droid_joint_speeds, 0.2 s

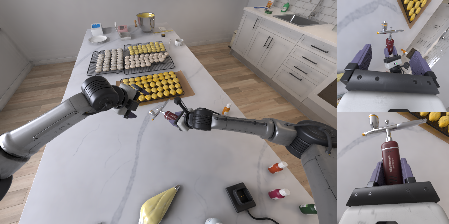R joints 73 48 -87 109 43 -45 -148, 596 -157 104, 65 38 -66, 62 -76 17, 39. L joints 86 26 -76 95 -106 64 105, 611 3 247, 42 -49 -76, 43 -63 64, 94. Torso joints 385. Camera 234 -20 620, 62 -17 -77, -26 -97 0

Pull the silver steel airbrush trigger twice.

[-0.11, -0.03, -0.08, -0.46, 0.60, 0.55, -0.27, 1.00, 0.00, 0.00, 0.00, 0.00, 0.00, 0.00, 0.00, 0.00, 0.000]
